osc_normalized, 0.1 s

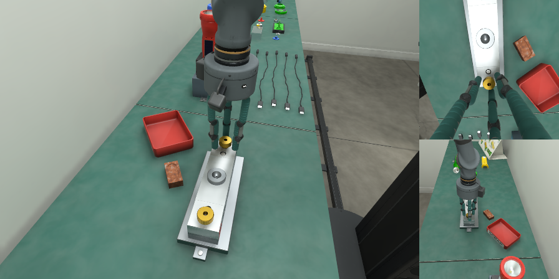R 529 136 85, -1 -1 -100, 78 62 -1, 38. Camera 472 563 462, 16 -73 -66, -97 -24 2

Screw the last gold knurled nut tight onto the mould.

[0.000, 0.000, 0.000, -0.002, 0.002, 0.332, 0.40]
